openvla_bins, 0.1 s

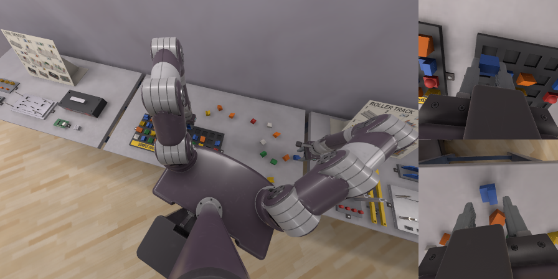R 552 96 841, 1 36 93, -12 93 -35, 48. L -127 -90 897, 0 36 93, 96 26 -10, 29. Base. Camera 883, 0 -36 -93

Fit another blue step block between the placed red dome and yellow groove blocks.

128 128 128 128 128 128 131 128 128 128 128 128 128 47 128 128 128
